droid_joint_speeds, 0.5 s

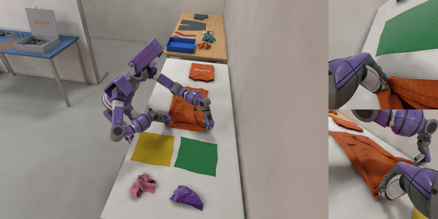R joints 77 59 -69 134 -128 46 -148, 388 -53 836, -7 25 -97, 70 70 14, 0, tips 15 41 124, 22 51 126, 3 50 125, -13 47 122. L joints 95 1 -37 42 39 -69 -20, 702 31 837, -4 13 -99, -75 65 11, 0, tips 14 -34 124, 21 -50 125, 2 -49 127, -13 -48 123. Torso joints 371. Base. Camera 838 -1078 1956, -32 68 -66, 90 43 2

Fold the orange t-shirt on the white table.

[-0.03, 0.04, 0.00, -0.02, -0.02, -0.03, 0.00, 1.00, 0.000, 0.000, 0.000, 0.000, 0.000, 0.000, 0.000, 0.000, 0.000, 0.000, 0.000, 0.000, 0.00, -0.04, -0.01, -0.06, -0.03, 0.05, 0.03, 1.00, 0.000, 0.000, 0.000, 0.000, 0.000, 0.000, 0.000, 0.000, 0.000, 0.000, 0.000, 0.000, 0.000, 0.000, 0.000, 0.000]
